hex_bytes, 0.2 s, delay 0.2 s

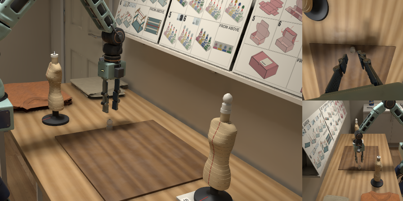R -125 524 1388, 0 100 0, 66 0 75, 39. Base. Camera 634, 2 33 94, 100 -7 0

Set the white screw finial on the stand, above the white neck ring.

7FC80191C800800800B81800800800
